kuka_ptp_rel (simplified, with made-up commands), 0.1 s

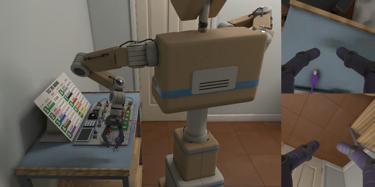R joints 112 42 -113 136 -71 -4 76, 322 -254 231, 17 4 -98, -26 97 0, 26, tips 0 -21 146, 0 21 147. L joints 75 58 -137 130 -72 -20 77, 20 429 74, -50 24 -83, -1 96 28, 24, tips 0 21 146, 0 -20 147. Torso joints 658. Base. Camera -842 430 772, 88 -16 -45, -20 -98 -5

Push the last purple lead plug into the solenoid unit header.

R: PTP_REL {A1 0.05, A2 0.00, A3 0.02, A4 0.04, A5 -0.02, A6 0.05, A7 0.04}
R: GRIP(25.8)
L: PTP_REL {A1 -1.02, A2 -1.85, A3 1.92, A4 -2.91, A5 -0.24, A6 1.57, A7 -0.70}
